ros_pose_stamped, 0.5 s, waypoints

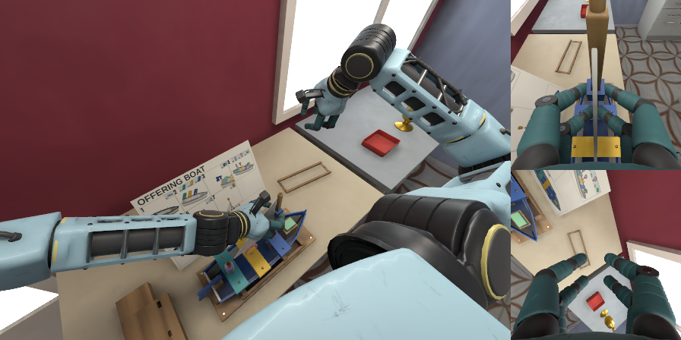R 401 -450 429, 44 -14 -89, 83 -32 46, 23, tips 19 -20 131, 19 19 131, -19 19 131, -19 -19 131. L 295 -239 258, 2 -76 -65, -100 -2 -1, 15, tips 19 15 129, 19 -16 131, -19 -6 131, -19 6 130. Base. Camera 116 -49 757, 52 -38 -76, -59 -81 0
right_pose: {position: {x: 0.4007, y: -0.4499, z: 0.4292}, orientation: {x: 0.800, y: 0.551, z: 0.148, w: 0.187}}
right_gripper: {position: 0.0229}
right_thumb: {thumb_x: 0.0188, thumb_y: -0.0196, thumb_z: 0.1312}
right_index: {index_x: 0.0186, index_y: 0.0195, index_z: 0.1310}
right_middle: {middle_x: -0.0186, middle_y: 0.0194, middle_z: 0.1307}
right_ring: {ring_x: -0.0186, ring_y: -0.0185, ring_z: 0.1308}
left_pose: {position: {x: 0.2947, y: -0.2387, z: 0.2582}, orientation: {x: 0.647, y: -0.635, z: 0.304, w: 0.291}}
left_gripper: {position: 0.0151}
left_thumb: {thumb_x: 0.0189, thumb_y: 0.0153, thumb_z: 0.1294}
left_index: {index_x: 0.0186, index_y: -0.0160, index_z: 0.1305}
left_middle: {middle_x: -0.0186, middle_y: -0.0059, middle_z: 0.1306}
left_ring: {ring_x: -0.0186, ring_y: 0.0064, ring_z: 0.1300}
base: {forward: 0.0000, left: 0.0000, turn_left: 0.000}

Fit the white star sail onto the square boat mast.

right_pose: {position: {x: 0.4007, y: -0.4497, z: 0.4292}, orientation: {x: 0.800, y: 0.551, z: 0.148, w: 0.187}}
right_gripper: {position: 0.0228}
right_thumb: {thumb_x: 0.0188, thumb_y: -0.0204, thumb_z: 0.1304}
right_index: {index_x: 0.0186, index_y: 0.0193, index_z: 0.1311}
right_middle: {middle_x: -0.0186, middle_y: 0.0201, middle_z: 0.1310}
right_ring: {ring_x: -0.0186, ring_y: -0.0194, ring_z: 0.1302}
left_pose: {position: {x: 0.2948, y: -0.2386, z: 0.2581}, orientation: {x: 0.648, y: -0.635, z: 0.304, w: 0.291}}
left_gripper: {position: 0.0308}
left_thumb: {thumb_x: 0.0189, thumb_y: 0.0256, thumb_z: 0.1307}
left_index: {index_x: 0.0186, index_y: -0.0256, index_z: 0.1310}
left_middle: {middle_x: -0.0186, middle_y: -0.0217, middle_z: 0.1313}
left_ring: {ring_x: -0.0186, ring_y: 0.0224, ring_z: 0.1308}
